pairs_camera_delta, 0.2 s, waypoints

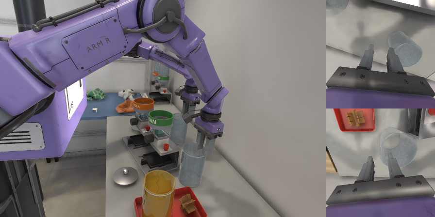R 149 150 640, -8 93 36, -48 -35 80, 34. L 123 35 872, -8 93 35, -49 -35 80, 34. Base. Camera 538, 8 -93 -36

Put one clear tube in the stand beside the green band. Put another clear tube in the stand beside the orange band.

R: position x=+0 y=+2 z=+0 rotation rx=+0.5 ry=+0.4 rz=+0.1 | L: position x=+1 y=-6 z=+46 rotation rx=+0.1 ry=+0.0 rz=-0.1 | base forward=+0 left=+0 turn_left=+0.0
